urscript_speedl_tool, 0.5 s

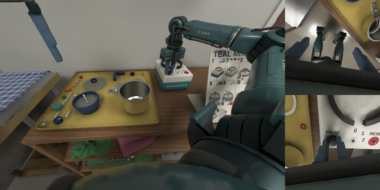R 144 281 505, -1 100 0, 93 1 37, 20. L -212 74 161, 0 100 0, 82 0 57, 110. Base. Head -35 42. Camera 1182, 0 67 74, 100 0 0

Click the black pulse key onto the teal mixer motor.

speedl(in_tool([0.000, 0.000, 0.022, 0.00, 0.00, 0.00]), a=5) # right
rq_move(231) # right
speedl(in_tool([0.000, 0.000, 0.000, 0.00, 0.00, 0.00]), a=5) # left
rq_move(0) # left
set_base([0.000, 0.000, 0.000])
set_head([0.00, 0.00])
